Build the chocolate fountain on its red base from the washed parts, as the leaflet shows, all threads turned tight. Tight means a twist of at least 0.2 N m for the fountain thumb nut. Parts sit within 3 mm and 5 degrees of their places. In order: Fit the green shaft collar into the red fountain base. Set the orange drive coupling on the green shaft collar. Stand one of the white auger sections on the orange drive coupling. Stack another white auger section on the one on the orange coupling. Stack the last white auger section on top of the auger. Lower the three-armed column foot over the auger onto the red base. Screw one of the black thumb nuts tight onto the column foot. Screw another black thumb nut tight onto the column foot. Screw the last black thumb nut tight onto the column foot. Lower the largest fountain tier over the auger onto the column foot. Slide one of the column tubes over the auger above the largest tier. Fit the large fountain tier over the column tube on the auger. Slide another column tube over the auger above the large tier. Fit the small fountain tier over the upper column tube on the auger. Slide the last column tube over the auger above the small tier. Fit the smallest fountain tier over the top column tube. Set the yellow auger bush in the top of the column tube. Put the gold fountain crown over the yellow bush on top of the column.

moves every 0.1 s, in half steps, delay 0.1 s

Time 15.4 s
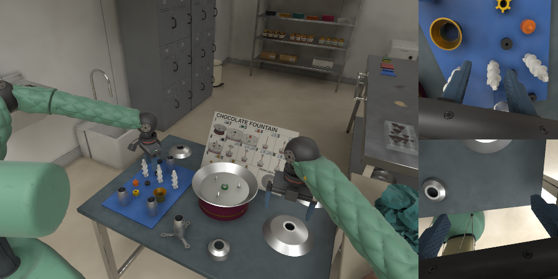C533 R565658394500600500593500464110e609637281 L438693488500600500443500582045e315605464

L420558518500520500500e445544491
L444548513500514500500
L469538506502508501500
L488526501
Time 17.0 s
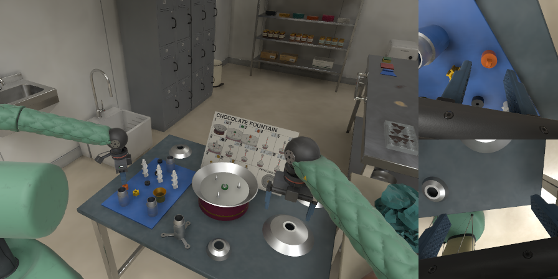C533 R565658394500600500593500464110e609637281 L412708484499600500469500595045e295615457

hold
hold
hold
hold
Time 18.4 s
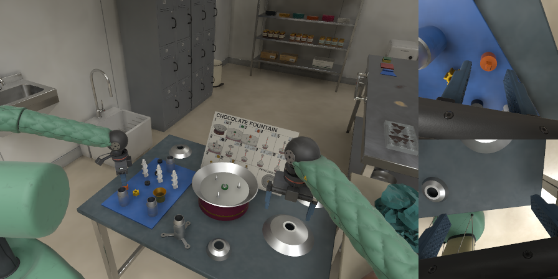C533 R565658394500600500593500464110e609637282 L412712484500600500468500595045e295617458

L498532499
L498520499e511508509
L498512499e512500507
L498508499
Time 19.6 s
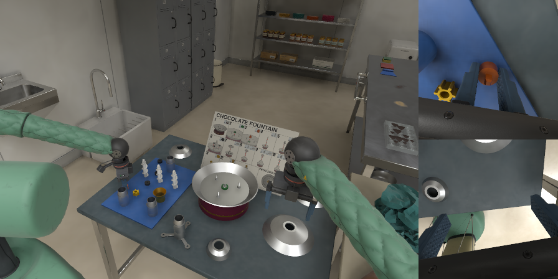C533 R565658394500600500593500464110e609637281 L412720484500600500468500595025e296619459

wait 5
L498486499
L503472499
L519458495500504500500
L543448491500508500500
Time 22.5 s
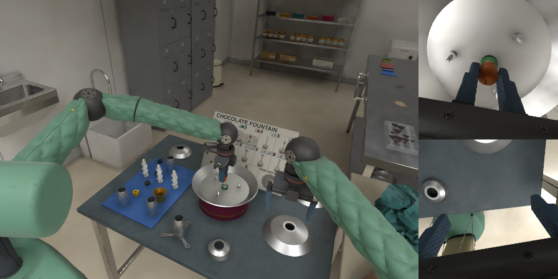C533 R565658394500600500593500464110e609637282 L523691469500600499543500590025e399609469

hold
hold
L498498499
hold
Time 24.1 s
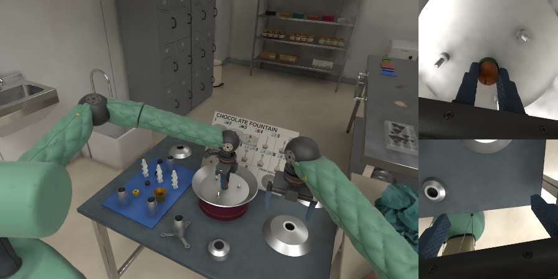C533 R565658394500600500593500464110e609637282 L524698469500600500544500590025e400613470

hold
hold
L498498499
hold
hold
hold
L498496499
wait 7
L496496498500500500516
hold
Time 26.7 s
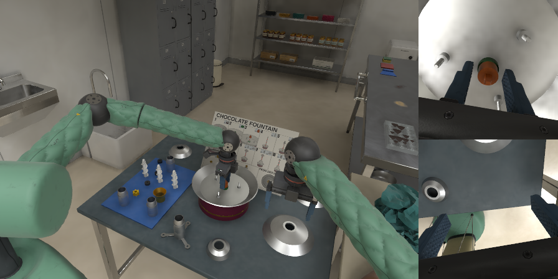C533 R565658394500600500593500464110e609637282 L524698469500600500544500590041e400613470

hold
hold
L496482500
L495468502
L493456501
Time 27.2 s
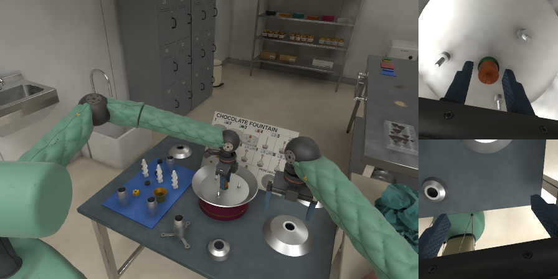C533 R565658394500600500593500464110e609637282 L524696469500600500544500590041e399612469

L485450504e495486498
L456454516e465484504
L423468525500500500506e438488512
L397480536e414496517
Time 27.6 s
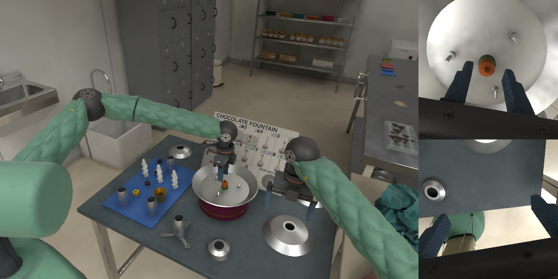C533 R565658394500600500593500464110e609637282 L517687471500600500544500590041e389607470

L382484540e399498517
L377492542500500500500e393506514
L377496542e396508509
L385502537e404510504
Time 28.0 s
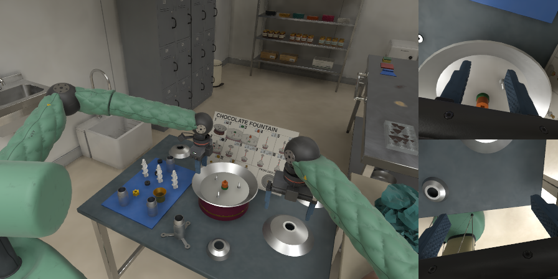C533 R564658394500600500593500464110e609637282 L492685480501600500544500590047e363606473

L394506537e411514503
L415516530e436520502
L437524520e457522503
L466524509
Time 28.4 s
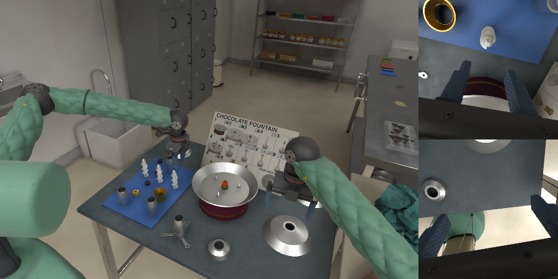C533 R565658394500600500593500464110e609637282 L471688488501600500544500590047e346608473

L488518503
L498510499
L498502499
hold
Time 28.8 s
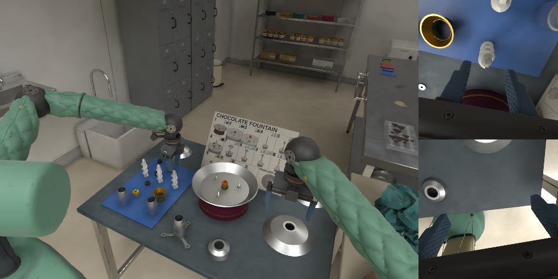C533 R565658394500600500593500464110e609637282 L468691489500600500544500590047e345610473

hold
L495510498
L495528496
L495554496e516530509
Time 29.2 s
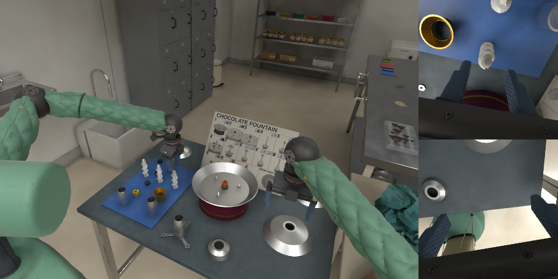C533 R565658394500600500593500464110e609637282 L468694488500600500544500590047e345611474

L497572497e519536511
L499576497e521540511
L498564499
L498544499
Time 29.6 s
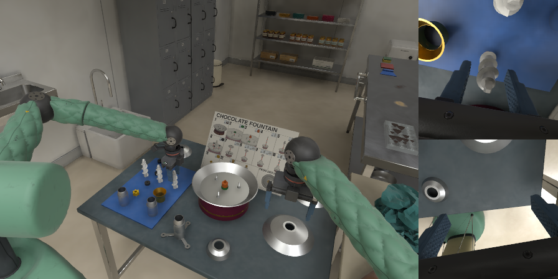C533 R565658394500600500593500464110e609637282 L468707488500600500544500590047e346616475

L499524497
L499508497
L498500499
hold
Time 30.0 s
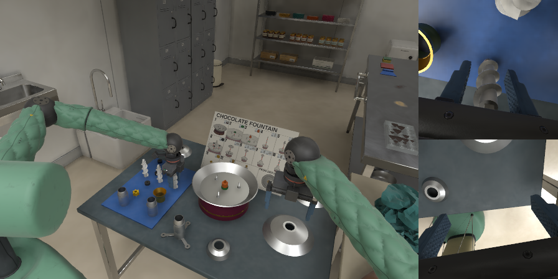C533 R565658394500600500593500464110e609637282 L468715488500600500544500590047e347620476

L496498498502500501460
L496498498500500500460
L498498499501500498460
L497498501501500498464
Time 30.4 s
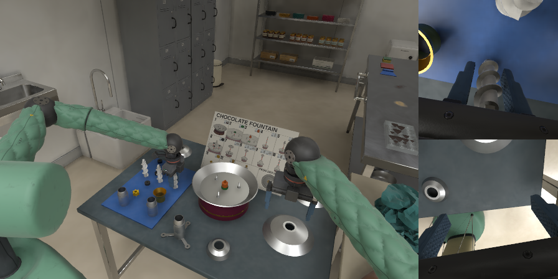C533 R565658394500600500593500464110e609637282 L468715488500600500544500590027e347620476

L498496499500500500500
hold
hold
hold
L498482499
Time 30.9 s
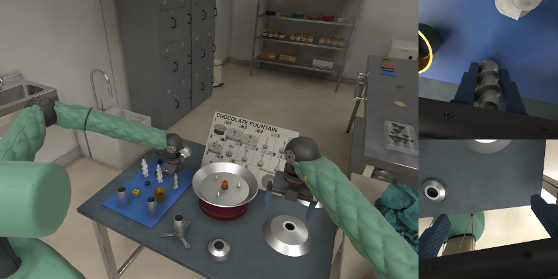C533 R565658394500600500593500464110e609637282 L468715488500600500544500590027e347620476

L498462499
L501430498e504474495
L507404494e510458491
L525388489e524452491
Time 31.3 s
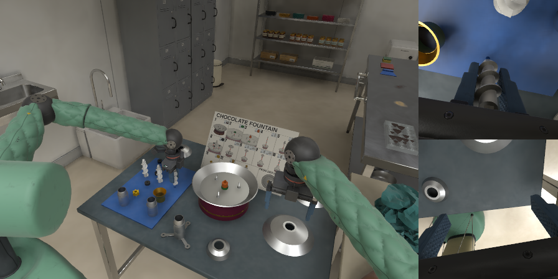C533 R565658394500600500593500464110e609637282 L468704488500600500544500590027e346613474

L545384482e545454491
L570396474e570458494
L586420468e592468494
L604440462e612480494
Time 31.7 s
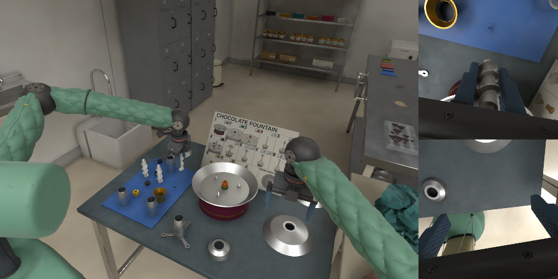C533 R565658394500600500593500464110e609637281 L478683484500600500544500590027e354605473

L612460459e620488491
L614476458e625500489
L617488457e626510485
L607504460e618518484
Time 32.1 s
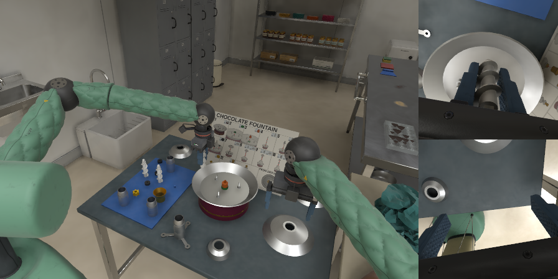C533 R565658394500600500593500464110e609637282 L506674475499600500544500590027e384600469

L591514468e602524486
L555528478e571530492
L525538489e542532499
L503532497
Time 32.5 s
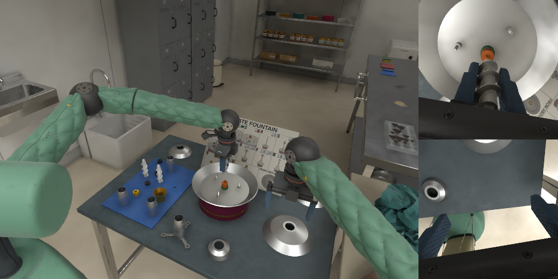C533 R565658394500600500593500464110e609637282 L523679469500600500544500590027e398604467

L498522499
L496512498
hold
hold
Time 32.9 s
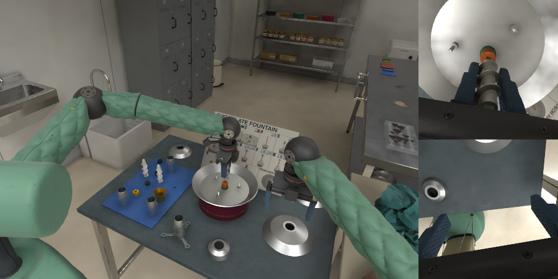C533 R565658394500600500593500464110e609637282 L524684469500600500544500590027e398606468

hold
hold
L497500501
L497504501
L498506499
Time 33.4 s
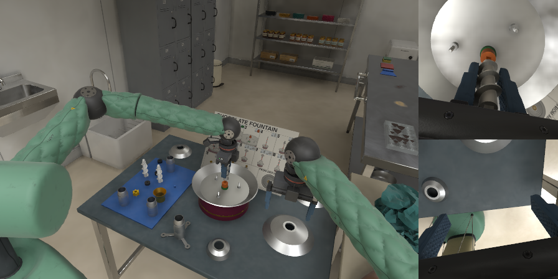C533 R565658394500600500593500464110e609637282 L524684469500600500544500590027e398606468

L496506498
L496506498
L498506499
L498508499
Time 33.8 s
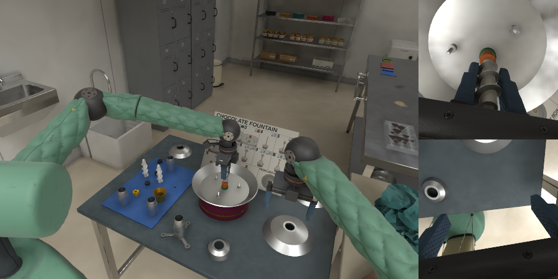C533 R565658394500600500593500464110e609637282 L523686469500600500544500590027e398608468

L498508499
L496504498
L496502498
hold
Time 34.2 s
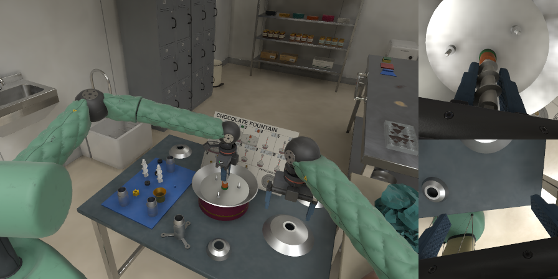C533 R565658394500600500593500464110e609637282 L524688469500600500544500590027e398609469

hold
L498498499500500500517
hold
hold
hold
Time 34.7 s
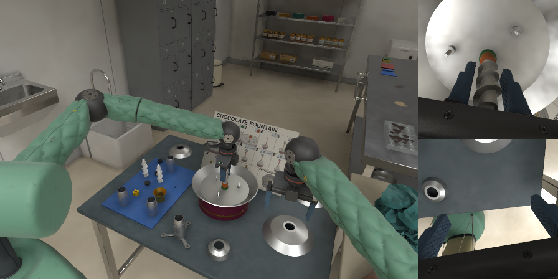C533 R565658394500600500593500464110e609637282 L524689469500600500544500590044e398609469

hold
hold
L496482498e513496495
L498464499
L499436497
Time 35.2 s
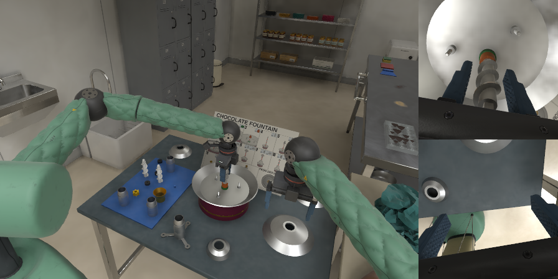C533 R565658394500600500593500464110e609637282 L524685469500600500544500590044e398606468

L496416498e507474490
L496416500e507472488
L491432500e504480491
L473460508500504500500e484494502
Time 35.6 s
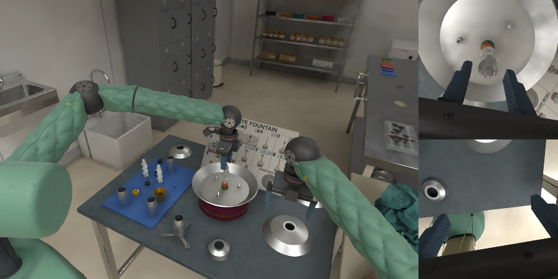C533 R565658394500600500593500464110e609637282 L523669469500600500544500590044e396599466

L445480520500510500503e462504512
L414500532500518500500e434514521
L395512539500524500500e415522524
L385518544500528500500e406528525
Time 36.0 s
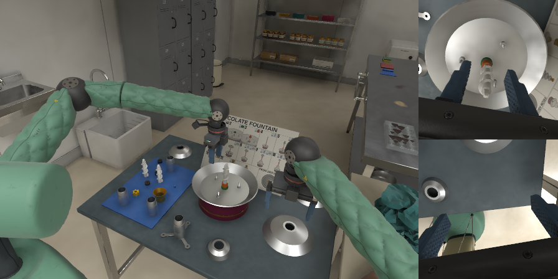C533 R565658395500600500593500464110e609637282 L506669476500600501555499583047e379599470

L385522544500530500500e403534521
L385526544500532500500e406534516
L383532543499534502500e406536511
L385532544499532502500e405536507
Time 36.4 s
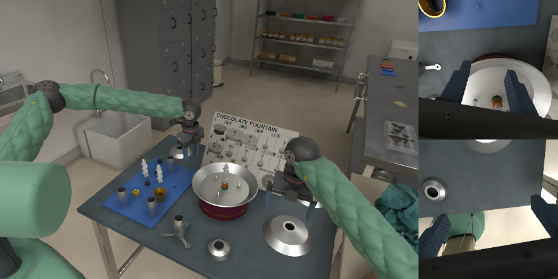C533 R565658394500600500593500464110e609637282 L481675486501600500574499567047e355605473

L385534544500530500500e407538503
L393536540500528500500e413540499
L401538537500524500500e427536497
L419538530499518502500
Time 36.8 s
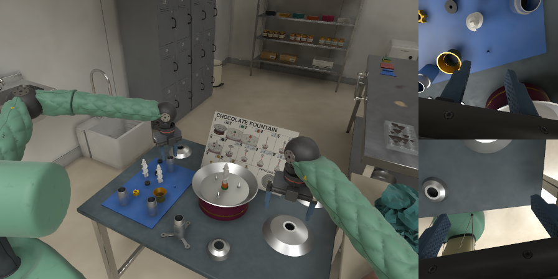C533 R565658394500600500593500464110e609637282 L457684495501600500587499550047e333612472

L443534521500512500500
L469530511500508500500
L488522503
hold
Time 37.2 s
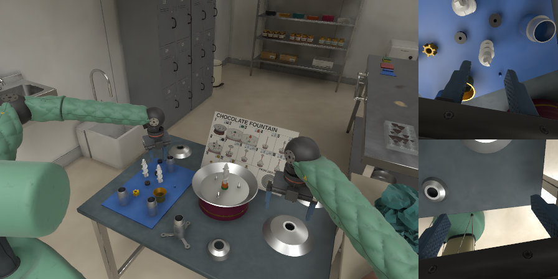C533 R565658394500600500593500464110e609637281 L449691498501600500590500544047e326617471

L499502497
hold
hold
L496510498502500501500
L495528498e513512506
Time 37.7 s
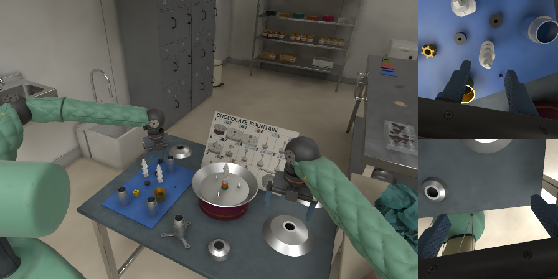C533 R565658394500600500593500464110e609637282 L449692498500600500590500544047e326618471

L495554498e514524508
L496572498e517538512
L498578499e519542512
L498566499e519536511
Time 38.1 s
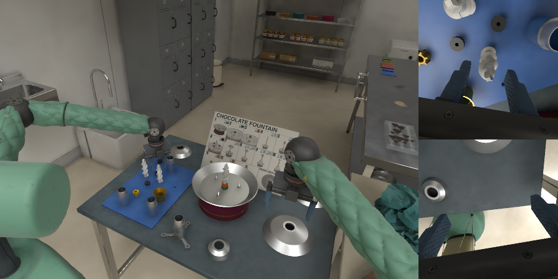C533 R565658394500600500593500464110e609637282 L449705498500600500590500544047e328623473

L496546498
L496524498
L498510499
hold
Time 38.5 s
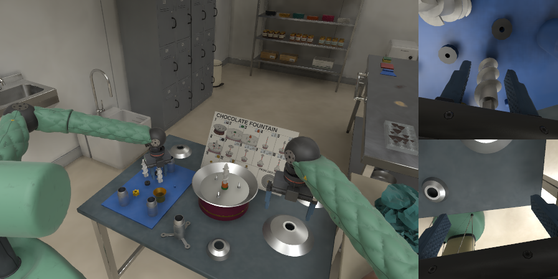C533 R565658394500600500593500464110e609637282 L449714498500600500590500544047e328627474

hold
L498496499500500500460
L498496499500500500460
L498498499500500500460
L496498498500500500460
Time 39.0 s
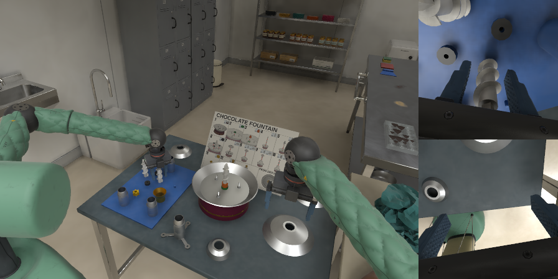C533 R565658394500600500593500464110e609637282 L449715498500600500590500544032e329627474

L496498498500500500473
hold
hold
hold
L498484499
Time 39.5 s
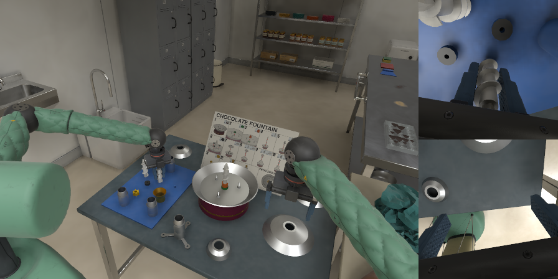C533 R565658394500600500593500464110e609637282 L449715498500600500590500544027e329627474

L501468498
L509452495
L520444489e525476502
L546434481e548470506
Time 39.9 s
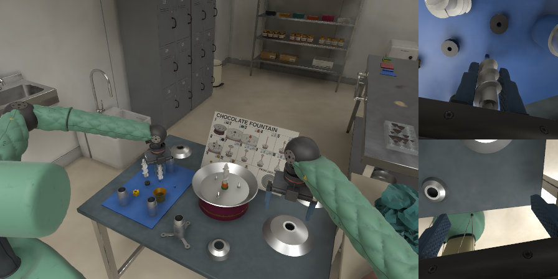C533 R565658394500600500593500464110e609637282 L450707497500600500590500544027e329625473

L570428470e570470509
L585424465e584468508
L593422462e593466506
L596422461e597468503
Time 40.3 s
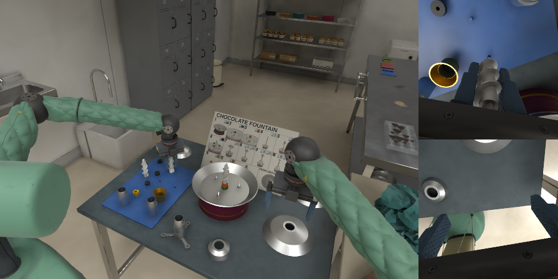C533 R565658394500600500593500464110e609637282 L469690490499600500590500544027e345614474

L596422459e598470499
L594426460e600472496
L594428460e602472492
L596430459e603476488
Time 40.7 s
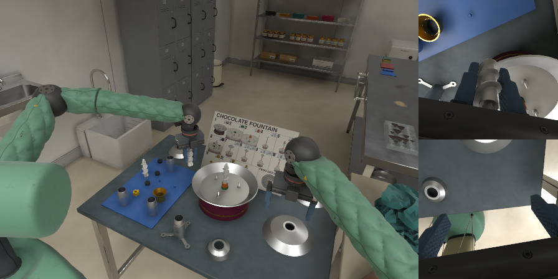C533 R565658394500600500593500464110e609637282 L489676482499600500590501544027e360608474

L598432460e608474482
L598432460e608476477
L596436459e607482475
L581452465e593492477
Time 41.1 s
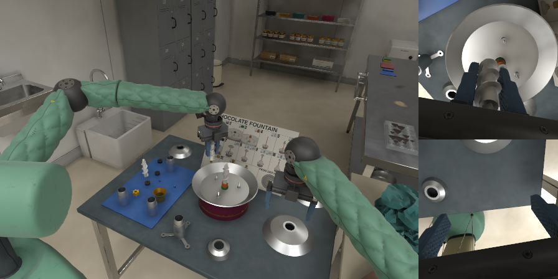C533 R565658394500600500593500464110e609637282 L514660473499600500590501544027e387599468

L565468472e579500480
L535498485e552512490
L514520493
L502526496
